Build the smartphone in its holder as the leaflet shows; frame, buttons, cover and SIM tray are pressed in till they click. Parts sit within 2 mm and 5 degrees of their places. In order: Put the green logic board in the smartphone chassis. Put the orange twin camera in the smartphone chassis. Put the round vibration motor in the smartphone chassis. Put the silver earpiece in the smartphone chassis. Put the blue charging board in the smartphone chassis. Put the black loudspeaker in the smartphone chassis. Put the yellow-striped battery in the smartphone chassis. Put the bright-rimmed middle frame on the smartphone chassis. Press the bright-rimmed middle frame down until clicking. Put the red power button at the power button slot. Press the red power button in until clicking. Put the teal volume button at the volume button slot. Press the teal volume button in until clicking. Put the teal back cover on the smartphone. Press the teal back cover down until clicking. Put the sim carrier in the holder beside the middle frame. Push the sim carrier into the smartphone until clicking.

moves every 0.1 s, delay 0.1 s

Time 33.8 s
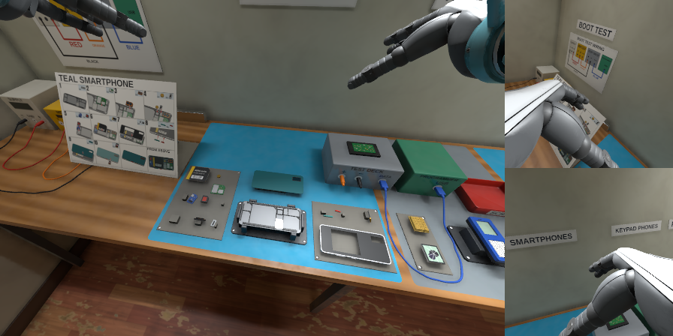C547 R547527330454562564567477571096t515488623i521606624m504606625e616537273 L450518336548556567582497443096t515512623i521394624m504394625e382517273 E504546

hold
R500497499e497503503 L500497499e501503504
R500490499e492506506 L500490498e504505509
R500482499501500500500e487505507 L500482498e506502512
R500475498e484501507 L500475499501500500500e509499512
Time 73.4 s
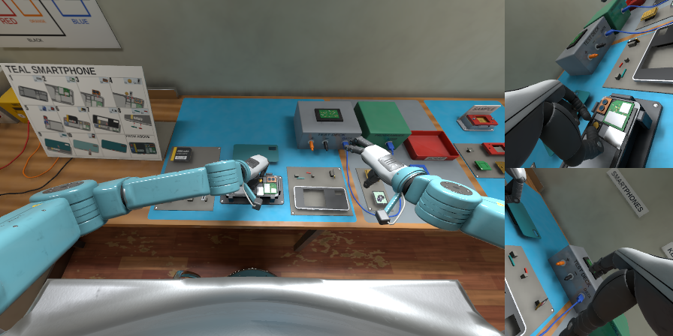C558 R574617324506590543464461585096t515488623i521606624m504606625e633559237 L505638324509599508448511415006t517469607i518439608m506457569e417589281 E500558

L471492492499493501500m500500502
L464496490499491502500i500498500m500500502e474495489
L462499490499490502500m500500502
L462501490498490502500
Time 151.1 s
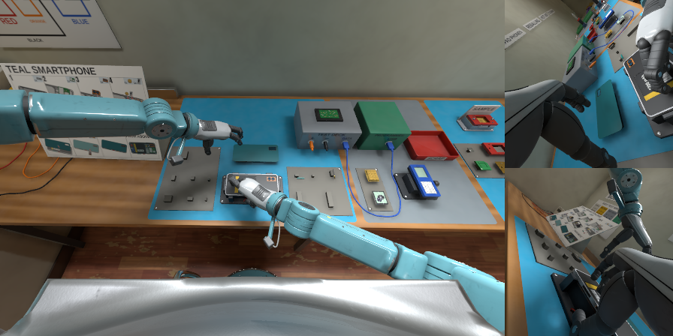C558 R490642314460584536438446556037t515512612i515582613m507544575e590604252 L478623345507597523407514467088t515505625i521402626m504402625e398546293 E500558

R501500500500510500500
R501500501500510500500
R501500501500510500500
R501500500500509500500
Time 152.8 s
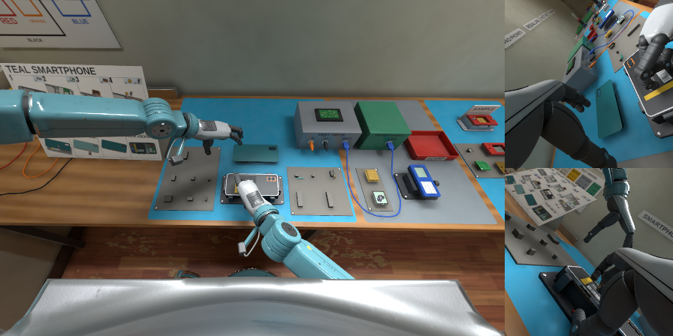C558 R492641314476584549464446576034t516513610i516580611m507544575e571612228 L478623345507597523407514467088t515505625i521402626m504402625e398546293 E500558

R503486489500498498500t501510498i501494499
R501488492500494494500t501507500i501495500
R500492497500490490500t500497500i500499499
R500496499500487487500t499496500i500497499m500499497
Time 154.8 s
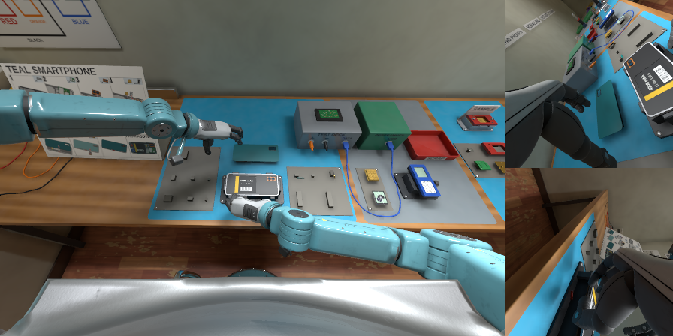C558 R495641308495573568401490504011t517528607i518566608m507543574e591599262 L478623345507597523407514467088t515505625i521402626m504402625e398546293 E500558

R501510498506493496500
R500506499
R500503500
R500501500500500500500
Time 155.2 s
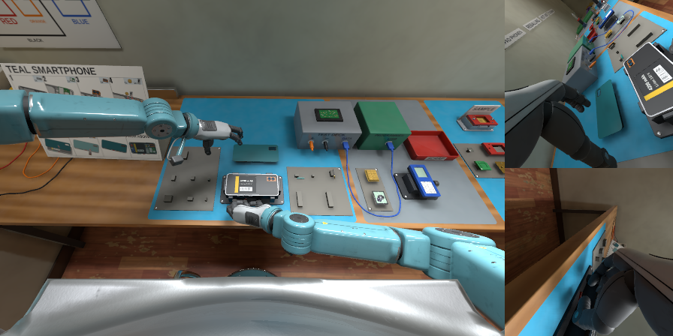C558 R495645307491567574400496492011t517528607i518566608m507543574e593599263 L478623345507597523407514467088t515505625i521402626m504402625e398546293 E500558

hold
R500500500
hold
R500500501500499500500
R500503505500498499500
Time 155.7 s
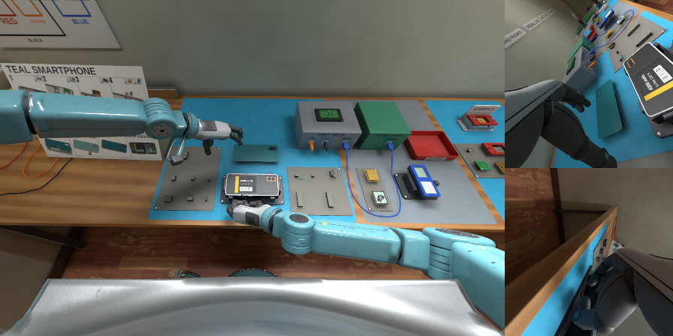C558 R495645307491567574400496492011t517528607i518566608m507543574e593599263 L478623345507597523407514467088t515505625i521402626m504402625e398546293 E500558

R500505509500497499500t500503500i500497500
R500505508t500501499i500499499
R501504506500499500500t500504499i500497499m500500498
R501502503t500503500i500497500m499500500
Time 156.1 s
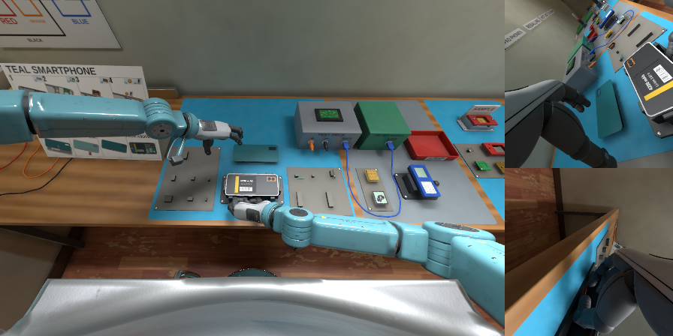C558 R495647310490567574401497489009t517530606i518564607m507543574e592597265 L478623345507597523407514467088t515505625i521402626m504402625e398546293 E500558

R502501501t500501500i500498500
R502501500t501501499i501497499m500500498
R502501500t501501499i501497499m500500497
Rt501502500m500500497
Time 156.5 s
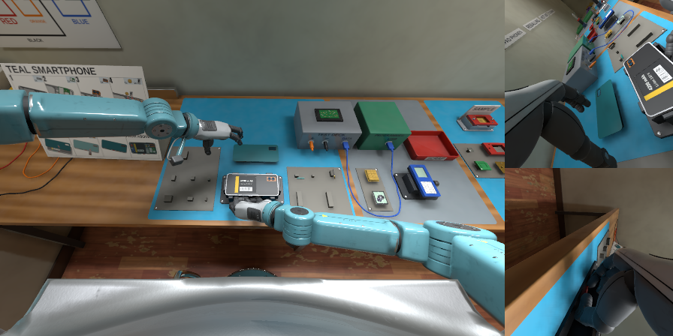C558 R495647311489567574401497489004t517533605i518561607m506543572e593597266 L478623345507597523407514467088t515505625i521402626m504402625e398546293 E500558

Rt501501500i500499500m500500497
Rm500500497
Ri499499500m500501498
R500501500501500500500
R500501500503501500500t500499501i500500501m500500501
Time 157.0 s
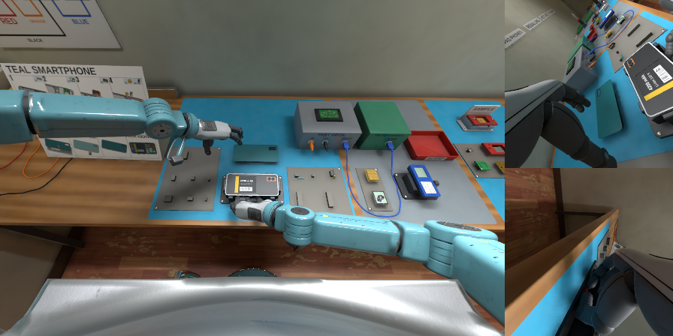C558 R496647311489567574401497489002t518534605i518559607m506543568e593597265 L478623345507597523407514467088t515505625i521402626m504402625e398546293 E500558

R499500499506502501500t500498502i500502501m500500502
R499500499508503501500t500497502i499504501m500501504
R499501499508503501500t500497501m500501504
R500501500507503500500t501497501m500500502
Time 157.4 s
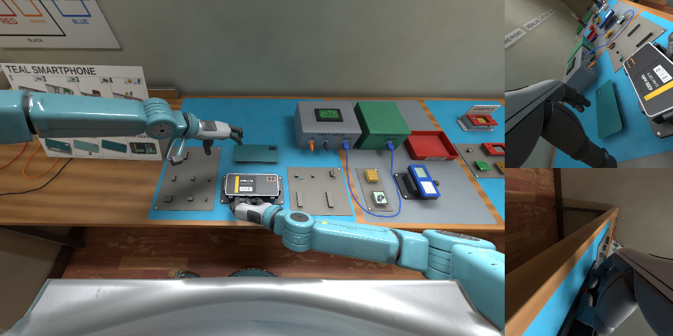C558 R495647311491561579400497491005t517533606i518561608m506544570e592600261 L478623345507597523407514467088t515505625i521402626m504402625e398546293 E500558

R500500500506503500500m500500502
R501500502504502500500t501498501m500500502
R500501503t501501501i500498500m500500502
R500501504t501502500i501498499m500500501
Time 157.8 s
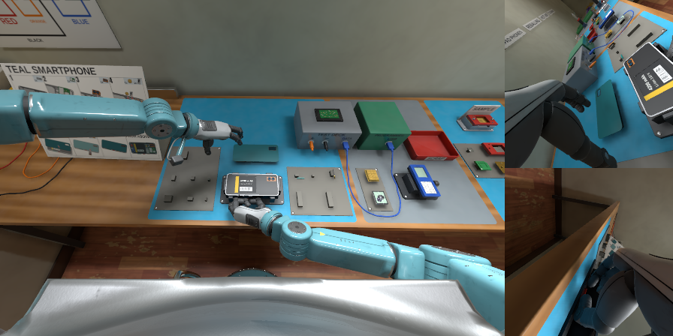C558 R495646311493555583400497494008t517531606i518563608m506544573e591603255 L478623345507597523407514467088t515505625i521402626m504402625e398546293 E500558

R500501503t501503499i501496498m500500497
R501501502t501503499
R502501500m500500497
Rt501502500m500500497
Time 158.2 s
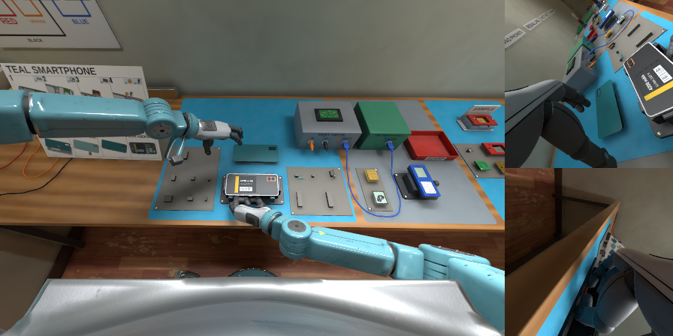C558 R496647312493554584400497494004t517533605i519560606m506544571e590603256 L478623345507597523407514467088t515505625i521402626m504402625e398546293 E500558

R502500499i500499500m500500497
R502500499t501501500i500498500m500500497
R502500499t501501500m500500497
hold
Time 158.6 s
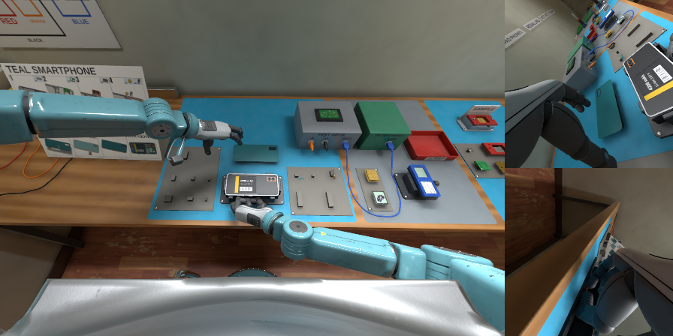C558 R496647311493554584400497494001t517535605i519559606m506544568e591603255 L478623345507597523407514467088t515505625i521402626m504402625e398546293 E500558

Rt501500501i500501501
Rt500496502i499503502m500500508
Rm500499508
Rt501496502m500500506
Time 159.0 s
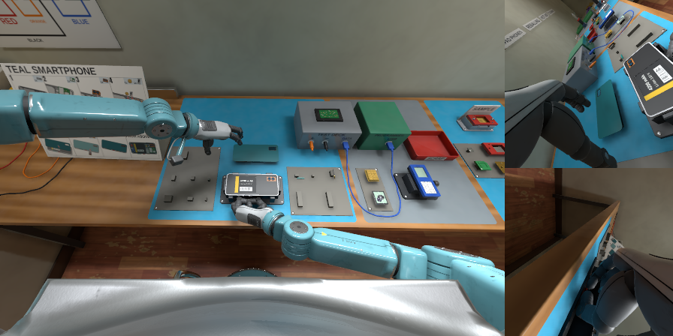C558 R497647311493554584400497494001t517536605i518559607m506544568e591603255 L478623345507597523407514467088t515505625i521402626m504402625e398546293 E500558

R500501501501502500500t501497502m500500502
R500501501501504500500t501497502
R500501501501505500500
R500502501501505500500
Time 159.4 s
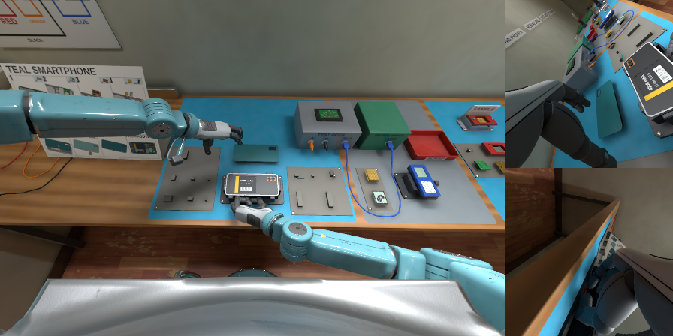C558 R497646311496554584400497497004t517533606i518561608m506543574e590604254 L478623345507597523407514467088t515505625i521402626m504402625e398546293 E500558

R501502501501504500500
R501502501500504500500t502498501
hold
hold
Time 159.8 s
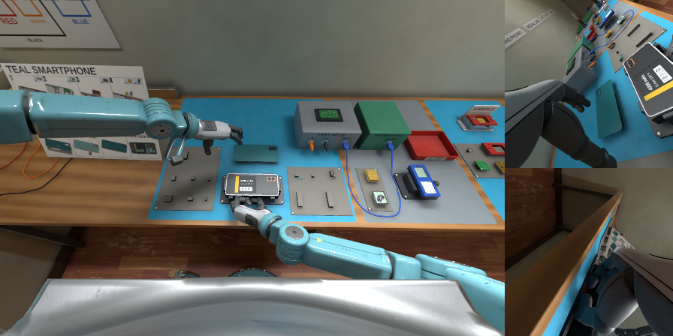C558 R497646312500553585400497502004t517533607i518561608m506543574e588605251 L478623345507597523407514467088t515505625i521402626m504402625e398546293 E500558

Rt503499501
Rt502504501i501495500
Rt501504500
Rt501504500i501494500
Ri501494500
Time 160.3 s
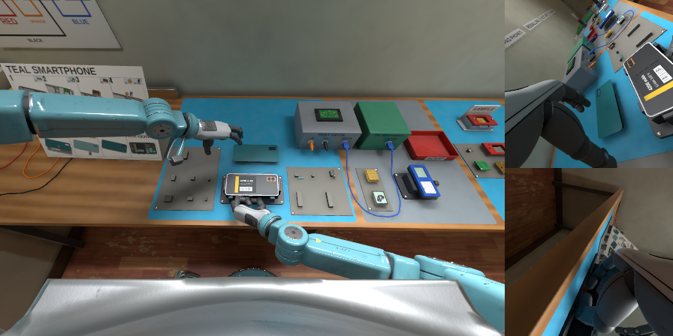C558 R497646312502553585400497504001t517535607i519558608m506543574e588605251 L478623345507597523407514467088t515505625i521402626m504402625e398546293 E500558

Rt500502500
Rt500502500i500495499
R501503500500500500500t500498500i500498499
Rt500500499i500497498m500500499
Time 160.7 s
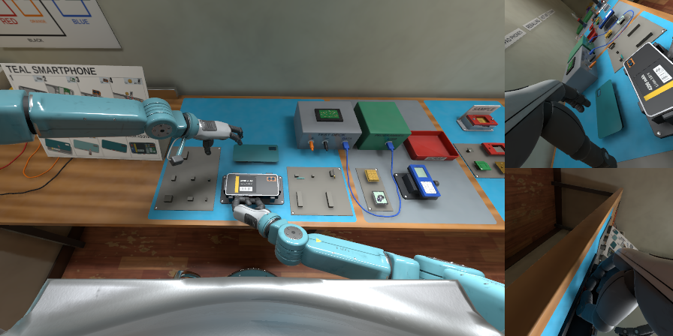C558 R497646312501553585400497504000t517537607i519554609m506543574e588605251 L478623345507597523407514467088t515505625i521402626m504402625e398546293 E500558

Rt501501498i501496497m500500497
R501502500
R501502500t501502499i501496498m500500497
Rm500500497
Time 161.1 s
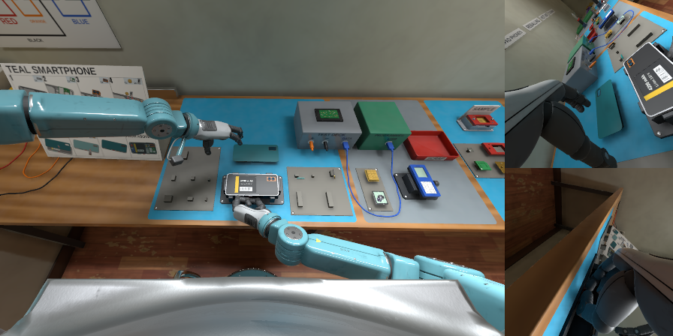C558 R497646312501553585400497504000t518537605i519552607m507543571e588605251 L478623345507597523407514467088t515505625i521402626m504402625e398546293 E500558

Rm500500497
Rm500500497
Rt500502499m500500497
R501502499
R501502498
